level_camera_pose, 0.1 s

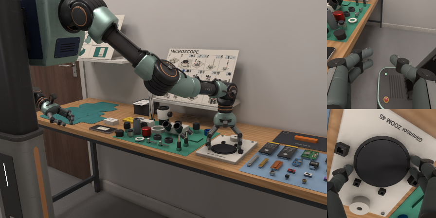R 237 501 1194, -1 100 -2, -99 -1 11, 104, tips 0 -61 145, 12 60 146, -12 60 146. L -464 430 1364, 77 47 -43, -48 0 -88, 30, tips 0 24 145, 12 -23 146, -12 -23 146. Base. Camera 532, -1 27 96, 100 3 0
R559625548499600498401499511104t500500500i500500500m500500500 L384608591577547457452500412030t500500500i500500500m500500500 B500500500

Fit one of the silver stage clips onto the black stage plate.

R558622549499600498400499510088t500510500i500490500m500489500 L384608591577547457452500412029
